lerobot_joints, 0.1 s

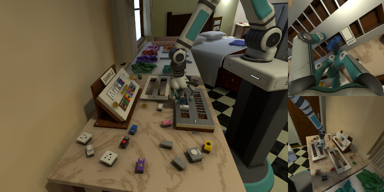R joints 0 30 120 4 37 14, 477 14 839, -12 4 -99, 95 -29 -13, 40, tips 0 -56 147, -20 7 91, 8 12 147, -8 12 146, 14 4 117. Torso joints 669. Base. Camera 779 683 1294, -13 -85 -51, -98 17 -5
{"j1.pos": -0.4, "j2.pos": 30.3, "j3.pos": 119.9, "j4.pos": 3.9, "j5.pos": 36.8, "j6.pos": 14.4, "grip.pos": 25, "thumb_x.pos": 0.0, "thumb_y.pos": -55.8, "thumb_z.pos": 146.8, "index_x.pos": -19.9, "index_y.pos": 7.2, "index_z.pos": 90.9, "middle_x.pos": 8.0, "middle_y.pos": 11.8, "middle_z.pos": 146.7, "ring_x.pos": -7.9, "ring_y.pos": 11.6, "ring_z.pos": 146.3, "little_x.pos": 13.6, "little_y.pos": 4.4, "little_z.pos": 117.4, "t1.pos": 669.1, "forward.pos": 0.0, "left.pos": 0.0, "turn_left.pos": 0.0}

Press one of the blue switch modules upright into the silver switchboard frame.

{"j1.pos": -0.4, "j2.pos": 30.3, "j3.pos": 120.0, "j4.pos": 3.9, "j5.pos": 36.8, "j6.pos": 14.4, "grip.pos": 24, "thumb_x.pos": 0.0, "thumb_y.pos": -52.9, "thumb_z.pos": 148.8, "index_x.pos": -19.6, "index_y.pos": 6.7, "index_z.pos": 92.8, "middle_x.pos": 7.9, "middle_y.pos": 11.9, "middle_z.pos": 146.7, "ring_x.pos": -7.9, "ring_y.pos": 11.8, "ring_z.pos": 146.3, "little_x.pos": 16.6, "little_y.pos": 5.3, "little_z.pos": 113.6, "t1.pos": 669.1, "forward.pos": 0.0, "left.pos": 0.0, "turn_left.pos": 0.0}
